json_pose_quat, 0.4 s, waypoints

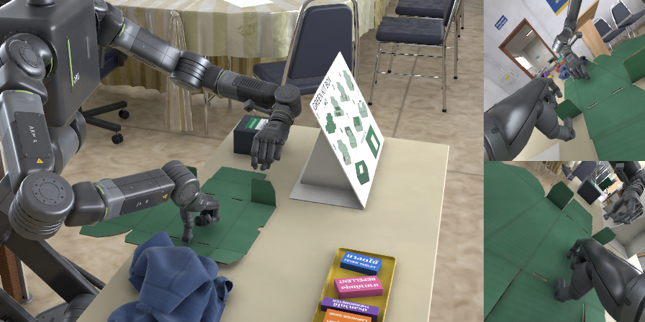R 363 -150 -1, 1 0 -100, 25 97 0, 30, tips 16 16 107, 16 78 108, 6 43 74, -10 40 66, -22 39 60. L 493 39 72, -12 -46 -88, 22 85 -48, 30, tips 16 -16 107, 16 -78 108, 6 -44 74, -10 -40 66, -21 -39 60. Base. Camera 625 -1453 869, -10 88 -46, 99 12 0
{"right": {"position": [0.363, -0.150, -0.001], "rotation": [0.004, 0.124, 0.992, 0.000], "gripper": 0.030, "thumb": [0.016, 0.016, 0.107], "index": [0.016, 0.078, 0.108], "middle": [0.006, 0.043, 0.074], "ring": [-0.010, 0.040, 0.066], "little": [-0.022, 0.039, 0.060]}, "left": {"position": [0.493, 0.039, 0.072], "rotation": [0.031, -0.122, -0.961, 0.245], "gripper": 0.030, "thumb": [0.016, -0.016, 0.107], "index": [0.016, -0.078, 0.108], "middle": [0.006, -0.044, 0.074], "ring": [-0.010, -0.040, 0.066], "little": [-0.021, -0.039, 0.060]}, "base": [0.000, 0.000, 0.000]}

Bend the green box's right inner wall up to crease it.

{"right": {"position": [0.362, -0.151, -0.009], "rotation": [0.000, 0.124, 0.992, -0.003], "gripper": 0.034, "thumb": [0.015, 0.014, 0.108], "index": [0.015, 0.084, 0.109], "little": [-0.021, 0.039, 0.060]}, "left": {"position": [0.459, 0.118, 0.062], "rotation": [0.024, -0.123, -0.979, 0.163], "index": [0.017, -0.077, 0.108], "ring": [-0.011, -0.040, 0.066]}}
